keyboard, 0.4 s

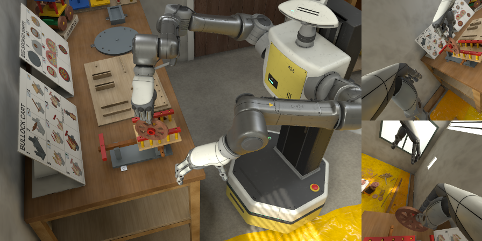R -131 896 818, 1 100 2, -16 2 -99, 0, tips 17 43 133, 17 60 135, 7 49 68, -11 47 61. L 33 881 590, 0 100 0, 100 0 -5, 104, tips 9 10 133, 25 -112 135, 7 -113 135, -11 -113 131. Base. Camera 1174, -3 74 67, 100 3 0

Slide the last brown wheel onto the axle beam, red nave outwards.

R> d36 f56 s52 q16 thumb 0 -1 0
